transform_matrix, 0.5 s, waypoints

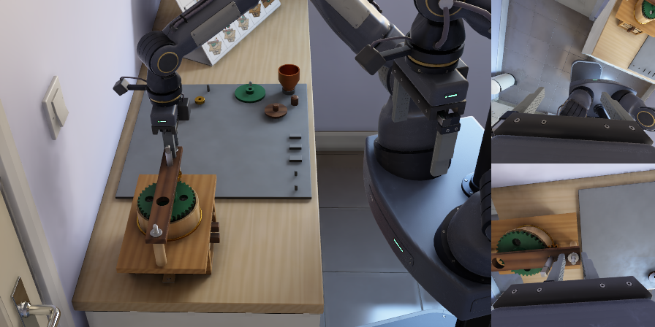R 556 -253 182, 0 0 -100, -30 -95 0, 31. L 268 220 493, 0 0 -100, 0 -100 0, 110. Base. Camera 653 864 1070, -17 -74 -65, -97 25 -4
right matrix: 0.955 -0.297 0.000 0.556 -0.297 -0.955 0.000 -0.253 0.000 0.000 -1.000 0.182; gripper: 0.031
left matrix: 1.000 -0.001 -0.001 0.268 -0.001 -1.000 0.000 0.220 -0.001 0.000 -1.000 0.493; gripper: 0.110
base: 0.000 0.000 0.000

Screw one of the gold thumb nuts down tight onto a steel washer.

right matrix: 0.955 -0.296 -0.004 0.551 -0.296 -0.955 -0.001 -0.275 -0.004 0.003 -1.000 0.216; gripper: 0.030
left matrix: 1.000 0.000 -0.001 0.268 0.000 -1.000 -0.001 0.220 -0.001 0.001 -1.000 0.493
